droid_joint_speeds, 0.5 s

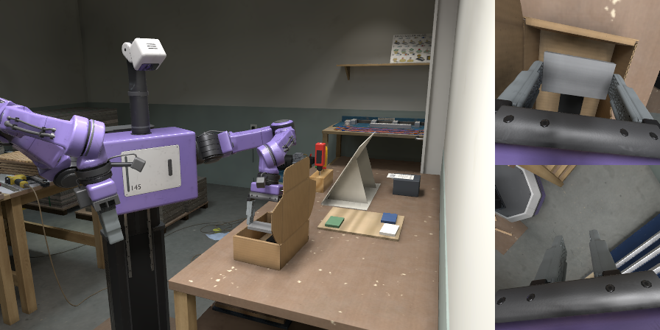R joints 143 39 38 84 110 95 -92, 554 -261 242, 1 17 -98, 100 -7 0, 34. L joints 117 69 66 123 75 88 -39, 444 225 112, 9 -19 -98, -90 -44 0, 89. Torso joints 733. Base. Camera 1372 -485 574, -80 56 -23, 58 82 -1

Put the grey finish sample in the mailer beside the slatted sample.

[0.00, 0.00, 0.00, 0.00, 0.00, 0.00, 0.00, 0.64, -0.11, 0.00, -0.06, 0.00, -0.06, -0.16, 0.06, 0.11, 0.000, 0.000, 0.000, 0.000]
